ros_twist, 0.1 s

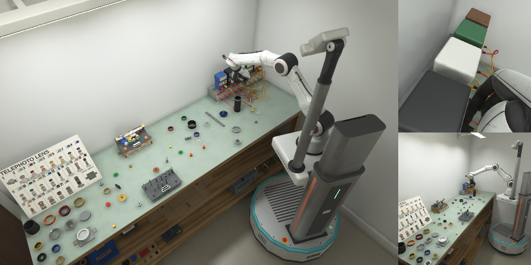R 756 220 928, 15 23 -96, 31 -94 -18, 0, tips 24 54 154, 26 80 157, 9 64 89, -14 62 80, -31 59 72. Base. Camera -786 791 2110, 69 -11 -72, -23 -97 -7

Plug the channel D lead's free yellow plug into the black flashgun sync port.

twist: {linear: {x: 0.010, y: 0.003, z: -0.001}, angular: {x: 0.00, y: 0.00, z: 0.00}}
gripper: {position: 0.000}
thumb: {thumb_x: 0.007, thumb_y: 0.020, thumb_z: -0.005}
index: {index_x: 0.010, index_y: -0.022, index_z: -0.014}
middle: {middle_x: 0.000, middle_y: 0.000, middle_z: 0.000}
ring: {ring_x: 0.000, ring_y: 0.000, ring_z: 0.000}
little: {little_x: 0.000, little_y: 0.000, little_z: 0.000}
cmd_vel: {linear: {x: 0.000, y: 0.000}, angular: {z: 0.00}}
